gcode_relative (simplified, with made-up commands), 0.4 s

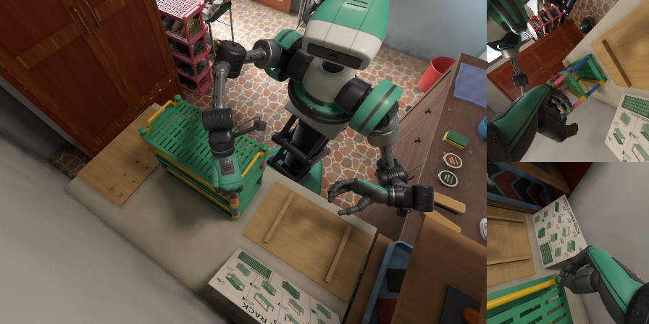R 606 42 1171, 1 -4 -100, 57 82 -3, 0, tips 15 40 125, 24 51 125, 6 50 125, -10 40 66, -21 39 60. L 418 300 1115, 91 -35 -22, 40 88 27, 34, tips 15 -22 124, 21 -71 125, 4 -71 125, -13 -72 121, -27 -74 109. Base. Camera 775 230 1820, -34 -31 -89, -68 74 1

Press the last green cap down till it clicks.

T1 G91 G1 X-1.0 Y0.0 Z-10.6
T1 M100 (thumb) 1.7 9.0 -4.5
T1 M100 (index) -1.9 -5.5 -1.6
T1 M100 (middle) -1.1 -5.4 -2.6
T1 M100 (ring) 0.0 0.0 -3.0
T1 M100 (little) 0.6 1.3 -4.1
